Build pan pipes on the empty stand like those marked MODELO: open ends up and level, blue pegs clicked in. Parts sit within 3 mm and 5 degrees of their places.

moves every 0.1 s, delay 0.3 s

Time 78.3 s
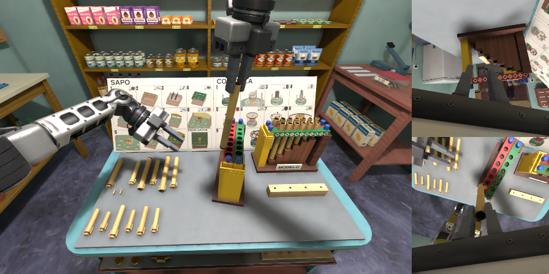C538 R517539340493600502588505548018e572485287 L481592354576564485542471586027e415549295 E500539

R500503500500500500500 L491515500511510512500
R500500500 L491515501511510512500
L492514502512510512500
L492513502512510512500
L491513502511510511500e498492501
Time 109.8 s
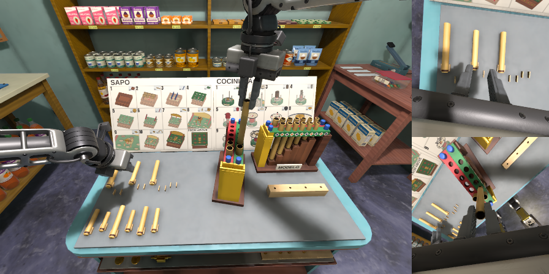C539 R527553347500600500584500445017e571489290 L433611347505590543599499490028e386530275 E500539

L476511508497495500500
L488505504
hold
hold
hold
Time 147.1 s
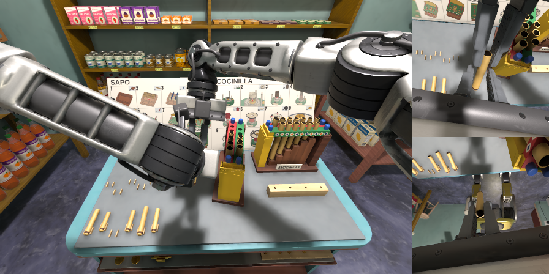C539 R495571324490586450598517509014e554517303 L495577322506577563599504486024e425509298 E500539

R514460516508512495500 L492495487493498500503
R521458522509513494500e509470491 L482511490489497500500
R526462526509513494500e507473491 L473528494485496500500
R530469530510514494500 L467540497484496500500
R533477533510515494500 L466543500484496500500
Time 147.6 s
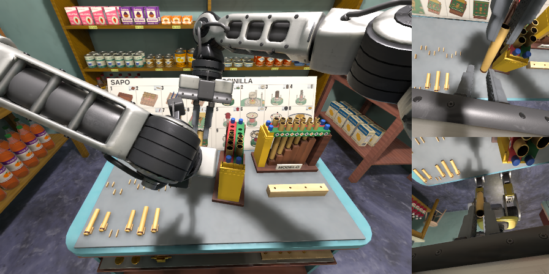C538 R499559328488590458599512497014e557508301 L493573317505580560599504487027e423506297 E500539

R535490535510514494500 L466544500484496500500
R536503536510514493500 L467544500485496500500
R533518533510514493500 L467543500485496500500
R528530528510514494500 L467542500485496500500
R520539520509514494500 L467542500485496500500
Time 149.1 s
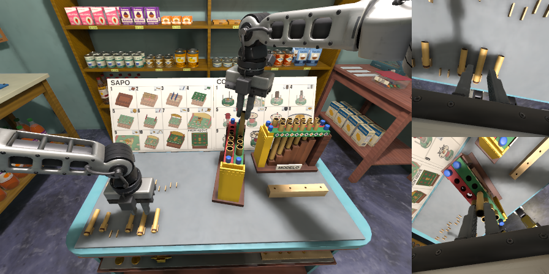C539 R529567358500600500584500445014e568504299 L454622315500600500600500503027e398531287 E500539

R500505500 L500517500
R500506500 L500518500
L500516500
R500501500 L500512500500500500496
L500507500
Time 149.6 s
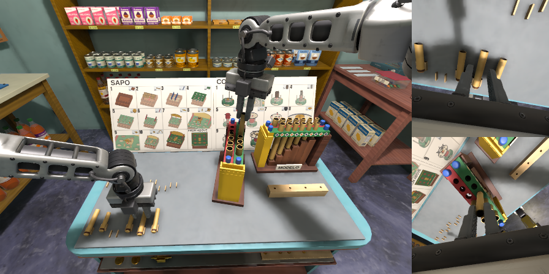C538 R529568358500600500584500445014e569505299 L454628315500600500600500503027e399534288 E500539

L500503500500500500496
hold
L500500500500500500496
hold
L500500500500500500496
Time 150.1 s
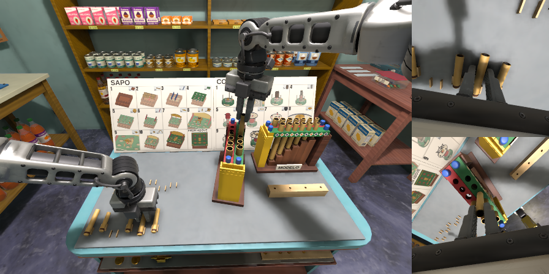C539 R529569358500600500584500445014e569505299 L454632315500600500600500503019e400537288 E500539

hold
L500500500500500500496
hold
L500500500500500500496
hold
R500502500 L500498500
R500510500 L500490500
R500520500 L500482500501500500500
R500530500 L500479500
R500535500 L501479501502501500500
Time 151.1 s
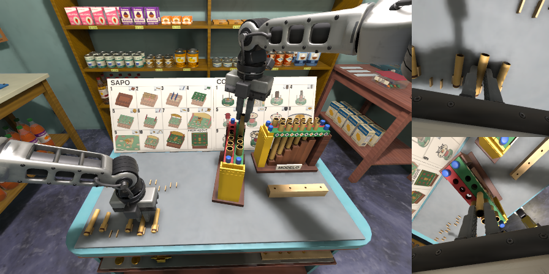C538 R529570358500600500584500445014e569505299 L454632315500600500600500503014e400537288 E500539

R500527500 L508477504507502500500
R500516500501500500510 L516474506513504499500
R500506499501500500504 L524472508516505499500e505486504
L530471509518505499500e512486509
R501500501 L535471510519505499500e516490512
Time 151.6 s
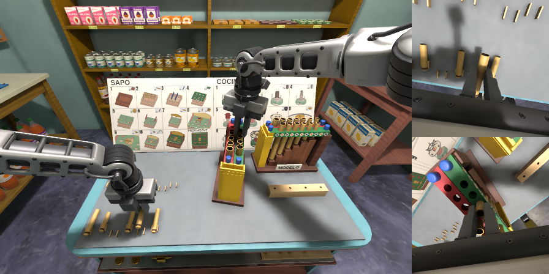C539 R529584358500600500584499445014e569512301 L456620316500600508600500500014e398531286 E500539

L536472511519505499500
R500500500 L537472511518505499500
R500498500 L537471511518506499500
R500492500 L537470511519506499500
R500486500 L537470510519505499500
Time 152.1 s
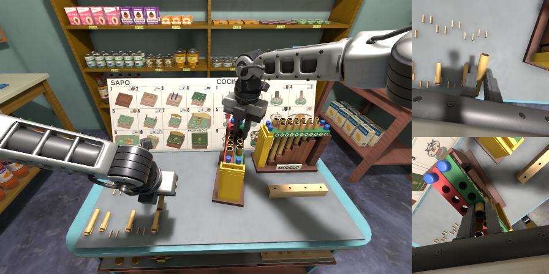C539 R529585358500600500584500445018e569513301 L473604321504591541600499491014e404525291 E500539

R499484499499500501500 L537470509519505499500
R499485498497500502500 L537470509519505499500
R496484495493499503500 L536470509519505499500
R492482489489499504507 L534472509518505500500
R485483482486499506500 L527478507514504500500
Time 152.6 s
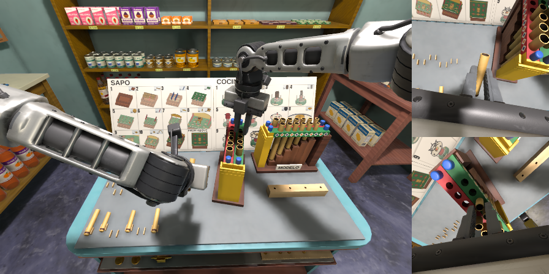C538 R529580358499600499584500445018e570510300 L494588327511571569598503481014e419522299 E500539

R481485476485498506500 L519484505509503499500
R478487472484498506500 L509492502505502499500
R477487471484499507500
R478487472485499507500
R479488474486499506500
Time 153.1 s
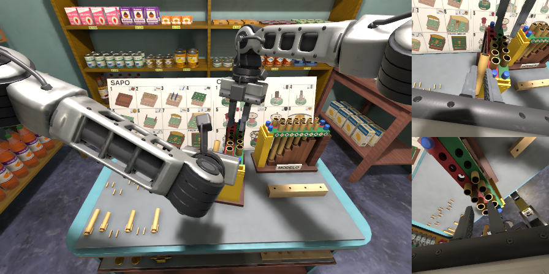C539 R522571349490597477585496448025e566511301 L508576330518552584597507475014e434520303 E500539

R484491480489499504500 L500500500
R490494488492499503500
R495497494
hold
hold
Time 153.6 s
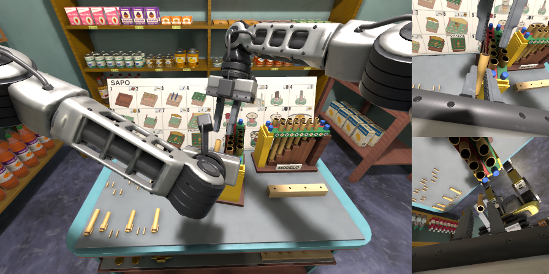C538 R512565336482587454587492451025e563513302 L508576330518551584596507475014e435519303 E500539

hold
R499507497
R497514492e505500500
R496517490
R496514491
R498509494
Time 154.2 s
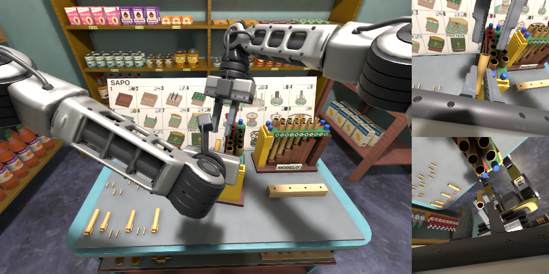C538 R510566334481586452587492452025e563514302 L508576330518551584596507475014e435519303 E500539

hold
hold
R500500501500500500496
hold
R500500500500500500496
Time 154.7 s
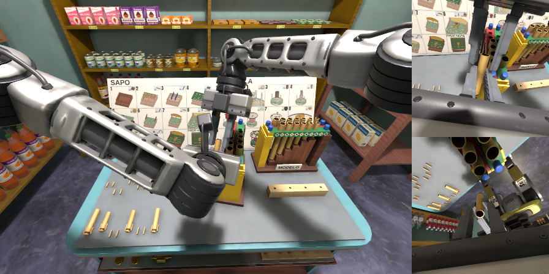C539 R509571331481586452587492451025e565514302 L508575330518551584596507475014e434519303 E500539

R500500499500500500496
R500500500500500500496
R500500500500500500496
R500500500500500500496
hold
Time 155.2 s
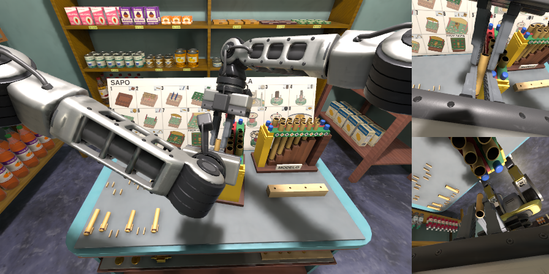C539 R509571331481586452587492451017e565514302 L508575330518551584596507475014e434519303 E500539

R500500500500500500496 L500500500500500500510
hold
R500500500500500500505
hold
R500498501 L499500499
R502490504502497500500 L498496493
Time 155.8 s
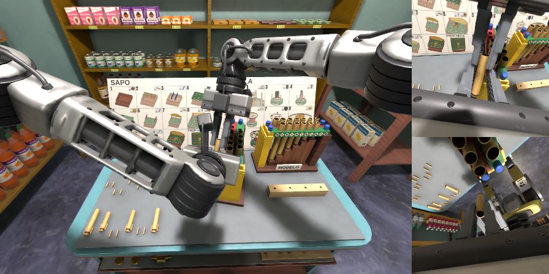C538 R509571331481586452587492451014e565514302 L508575330518551584596507475024e435519303 E500539

R504481508504494500500 L497492487499500500500
R506468513507490500500 L494492484497499501500
R509459518510487499500 L490496485494498501503
R510457522512486499500 L479505488489497501500
R510462523512485500500 L468514490484497501500
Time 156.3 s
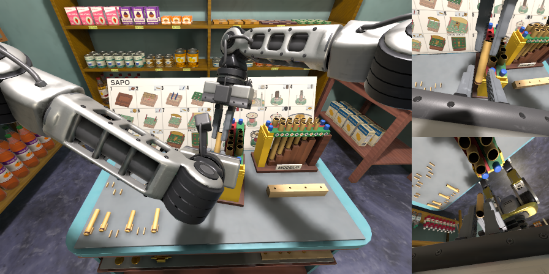C538 R510565333484587454590494456014e564512302 L507573327518552583596507475024e434518302 E500539

R510469523512484500500 L460521492482497501500
R511478524512484500500 L457524494481496501500
R511491524512485500500 L456526495481496501500
R510505524511486499500 L455527496481496501500
R510523524511486499500 L454527496481496502500e461503475
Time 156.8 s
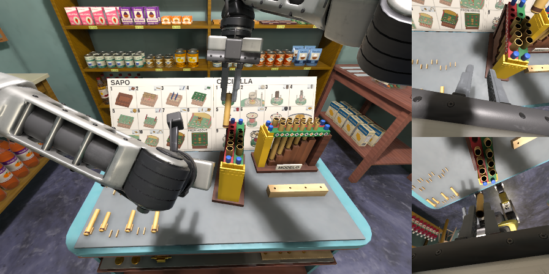C538 R516544347495596474599501486014e554503299 L490581321512574566598503479027e415518297 E500539

R509538524511486500500 L454526497481496502500e466502475
R509547522511487501500 L455525497481496501500
R508547519510488501500 L455525496481496501500
R504536511507491500500 L455525495481496502500
R501523505 L455525496481496502500
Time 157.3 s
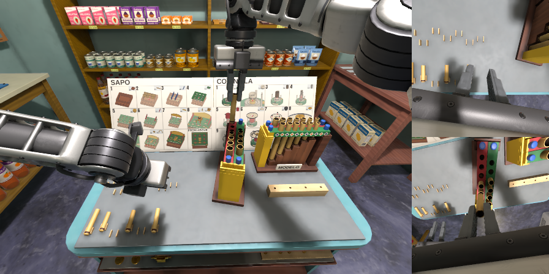C539 R522558359500600493599501512014e557507300 L465595319506593536599499486027e395521283 E500539

R500511501501499500500 L455525496481496502500
L455524495481496502500
L455523495481496502500
L455523496481497501500
L456523496482497501500e503509503
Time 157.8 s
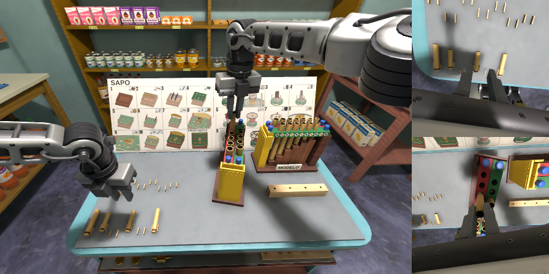C539 R523570362500600500598500521014e561511302 L443607317502600505600498494027e387525276 E500539

L459521496483497502500e506507507
L468516497487497502500
L479511498491498501500
L489505499495499500500
hold
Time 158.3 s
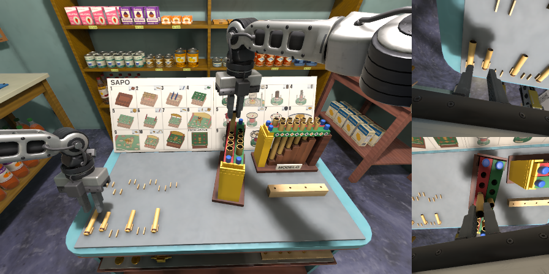C539 R523569362500600500598500520014e561511301 L419619314501596472600499501027e387529275 E500539

L500500500
hold
L500501499
R500501500 L500507498
R501503500 L500513497
R501505501 L500517496
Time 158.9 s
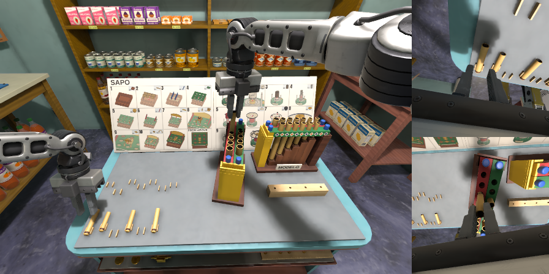C538 R523569362500600500598500520014e561511301 L415621314501594466600500503027e388532277 E500539

R500506501 L500517496
R499504500 L500515496
L500512498500500501496
L500507499
L500503500501500500496
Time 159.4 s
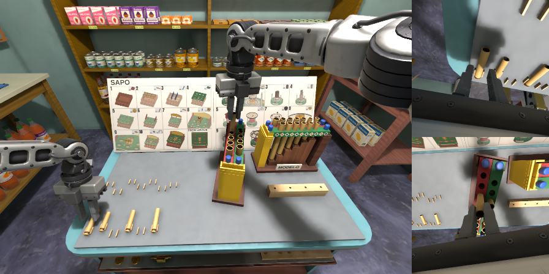C539 R523571363500600500598500520014e561512302 L415628312501594466600500503027e389535278 E500539

L500501500501500500496
L500500499500500500496
L500500500500500500496
L500500500500500500496
L500500500500500500496
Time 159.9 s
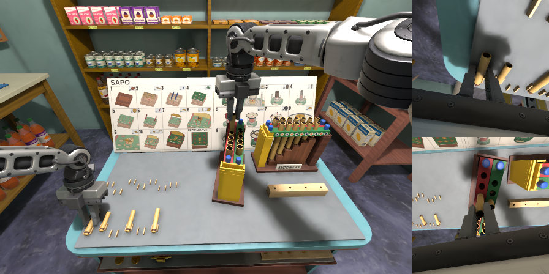C538 R523572363500600500598500520014e561512302 L415631311501594466600500503019e389536278 E500539

R500500500
L499500500500500500496
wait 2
R500508500 L500491500
R500518500 L500482500500501500500
R500526499e501509502 L502476501502501500500
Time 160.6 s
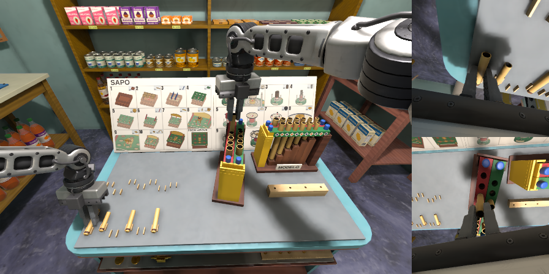C539 R523572363500600500598500520014e561512302 L415631311501594466600500503013e389536278 E500539

R500528500e500510502 L505473501504501500500
R500522500e500508501 L516472504509503501500
R500514500501500500510 L529473506513504502500
R500506500501500500504 L539475508516505502500
R501502500500500500500 L544476508517505502500
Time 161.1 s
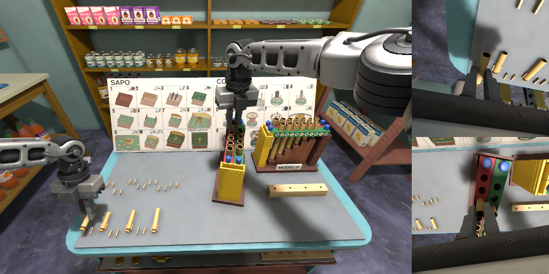C539 R523582362500600500598500520014e561516303 L416622312500595469600500502013e386532275 E500539

L546477508517505501500e510486511
L547478509517505501500
L547478509517505502500
R500498500 L547477509517504502500
R500491500 L546477508516504501500
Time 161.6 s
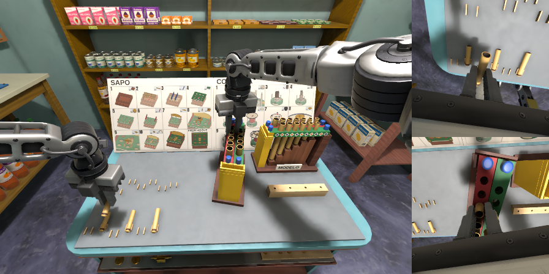C538 R523585362500600500598500520018e562518303 L437608316495600498600505493013e388524276 E500539

R500484500 L547477508516505501500
R499482499498500501500 L547476508517505502500
R497483497496499502507 L547476508517505502500
R490485489492498504500 L546476509517505501500
R482486481488498507500 L543478508516505501500
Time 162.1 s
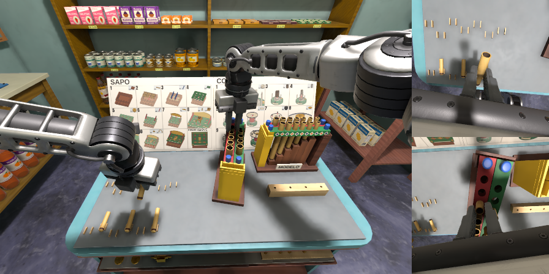C539 R523581362500600500598500521018e562516302 L462595320493595530598511487013e400518288 E500539

R473490473485498509500 L533483505512504501500
R467494468483497509500 L522488504508502501500
R465496465483497508500 L511494502
R465495464483497509500
R466495465483497509500
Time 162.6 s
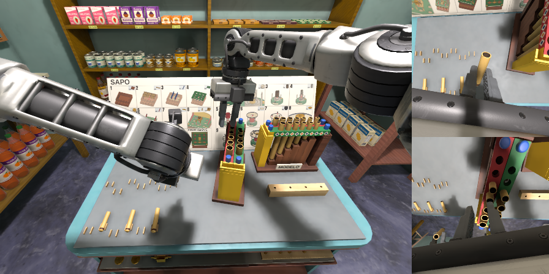C538 R515573355490598483597514522025e558516303 L485583324494582557597519483013e421512298 E500539

R467496468485498509500
R474497475488498507500
R483497482492498504500
R492499491496500502500
hold
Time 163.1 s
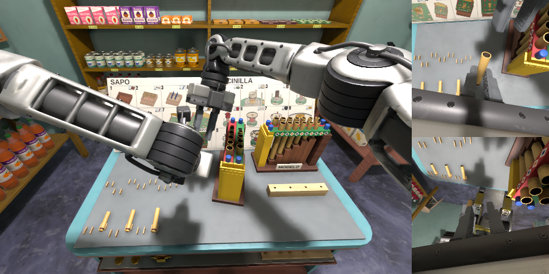C538 R497571336477585453591536520025e552521303 L488582325494580559597519483013e424512299 E500539

hold
hold
R498506496499499500500
R496513491
R495516489
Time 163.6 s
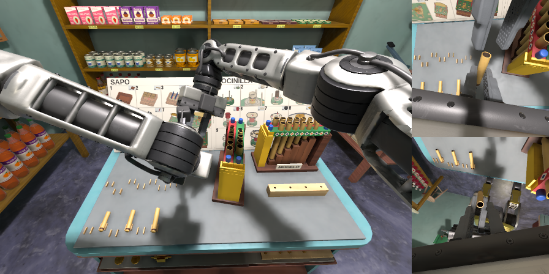C539 R492570331474581447590541518025e550523303 L488582325494581559597519483013e424512299 E500539

R496514490499500500500
R497508494
hold
hold
R500500500500500500496
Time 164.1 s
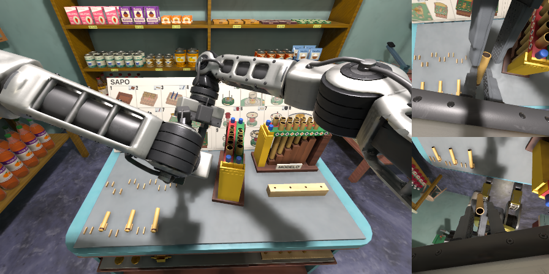C538 R490576327474580445589541518025e552525304 L488582325494581559597519483013e424512299 E500539

hold
R500500500500500500496
hold
R500500500500500500496
hold
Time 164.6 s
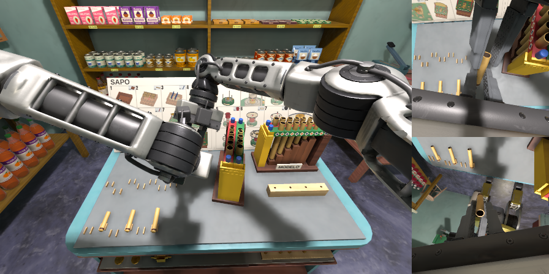C539 R490577327474580445589541518017e552525304 L488582325494581559597519483013e424512299 E500539

R500500500500500500496
hold
R500500500500500500496 L500500500500500500510
L500500500500501500509
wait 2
R501500501 L500499499e502496500
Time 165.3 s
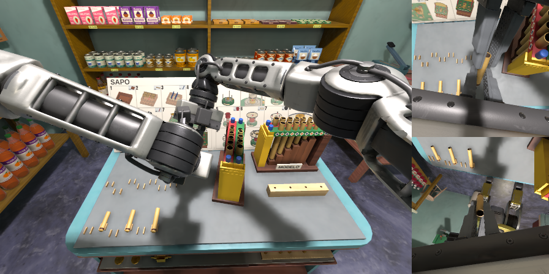C538 R490577327474580445589541518013e552525304 L488582325494580559597520483013e424512299 E500539

R504497506503500499500 L500493495
R508493514506501497500 L501487490500499500500
R514487525510502495500 L499488487497498499500
R520482533513502493500 L496495487493497498503
R524480538515502492500 L488512489488495497500
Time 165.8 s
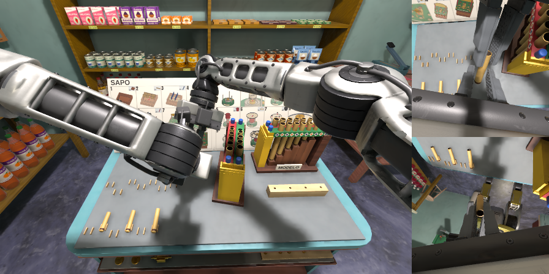C539 R491577328475580446590540518013e552525304 L488581324495580559596520482022e424511298 E500539

R526480539515503492500 L481530491485494497500
R527481539515503492500 L476542493483493496500
R528482538516503491500 L474548495483493496500
R532484537516503491500 L473550495483493496500
R535487534515502492500 L473549495483492496500
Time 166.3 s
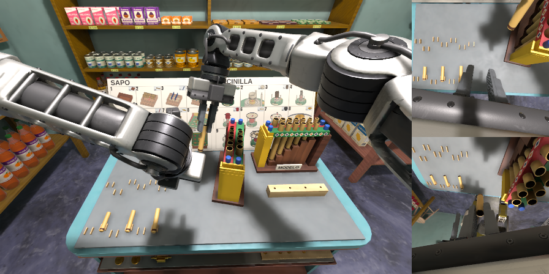C538 R503567347485594471595522522013e549516302 L482586317494590542598512487025e416516296 E500539

R535496523511502494500 L474548495483492496500
R533507512508501496500 L476546495484493496500
R531517504505501497500e535493498 L481535496488495497500
R527524500503501498500 L487523498492497498500
R516523499 L494511499e499503499
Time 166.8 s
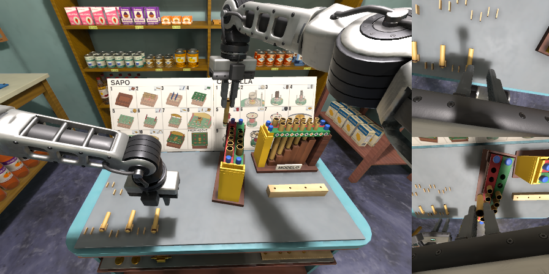C538 R519561363497600494598504521013e552511302 L469611315497599514600503498025e406529293 E500539

R506518500501500500500 L498503500499499500500
R500509500
L500500500
hold
R500500500
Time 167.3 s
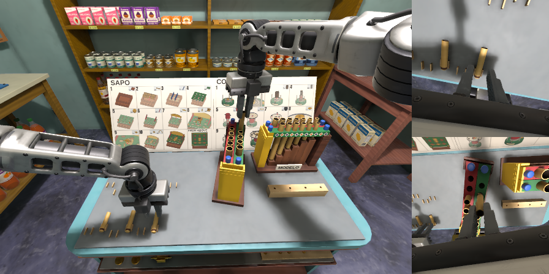C539 R530571364500600500598500520013e565511301 L463622314500600500600500504025e403534291 E500539

L501501500
R500501500 L500507500
R500502499 L500513500500501500500
R500504499 L500517499
R500506500 L500518499
L500515500
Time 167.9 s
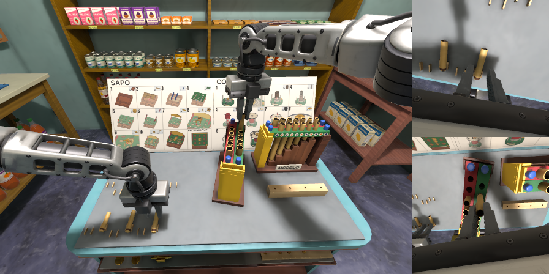C538 R530572364500600500598500520013e565511301 L463624314500600500600500504025e404535291 E500539

L499512500500500500496
L500507500
L500503500500500500496
hold
L500500500500500500496
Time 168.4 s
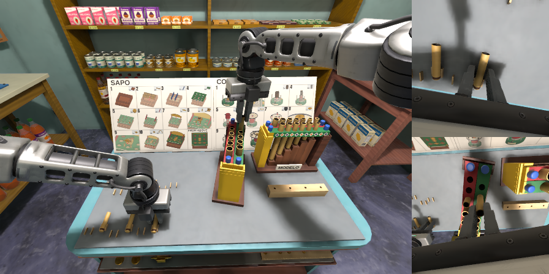C539 R530574364500600500598500520013e566512301 L463632313500600500600500503021e405539291 E500539

hold
L500500500500500500496
hold
hold
R500508500 L500491500
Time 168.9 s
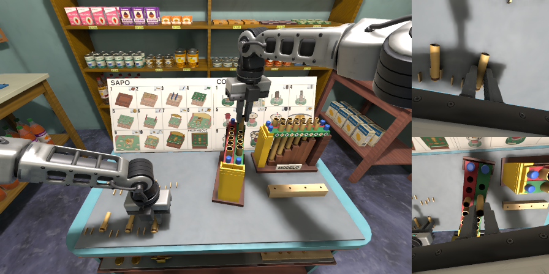C539 R530574364500600500598500520013e566512301 L463632313500600500600500503013e406540292 E500539

R500515500 L500483500500500500497
R500521500 L500479500501500500497
R500523500 L500479501502500500497
R501519500 L505478503506501500497
R501512500500500500510 L510476505511503499497
R500505500500500500504 L516472508515504499497
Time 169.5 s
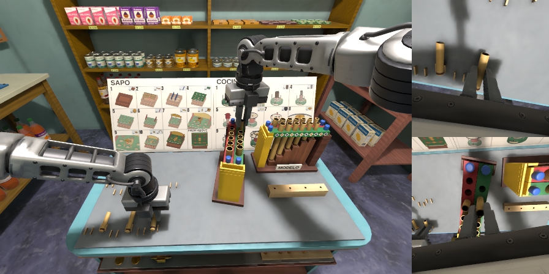C538 R530579364500600500598500520013e566515302 L463626313500600501600500503013e404537291 E500539

L522469510517504499497e508485506
L526468512518504499497e514484509
L528469512518504499497
L528469512518504499497
R500499500 L528468512518504499497
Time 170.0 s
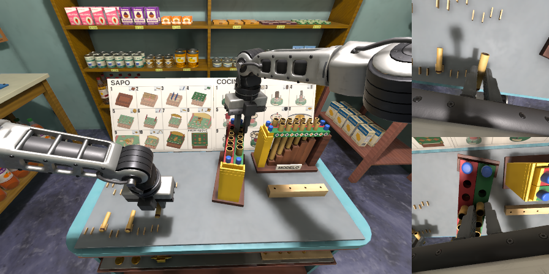C538 R530585364500600500598500521017e566518302 L470612317502597522600499498013e404530291 E500539

R500493500 L528468511518504499497
R500485500 L528468511518504499497
R497477497497500501500 L528468511518504499497
R493474492493501503507 L528467511518504499497
R484475481489501504500 L528468511518505500497
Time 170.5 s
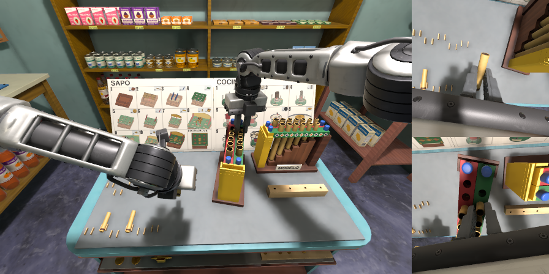C539 R530585364500600500598500521017e566517302 L485595323506584553599499490013e414524297 E500539

R475478471486501505500 L527469510517504500497
R469481466485502505500 L521476507514503499497
R467483464484502505500 L513484505509502499497
R467484464485502506500 L506492503504501500497
R470485466486502505500 L502497501502501500497
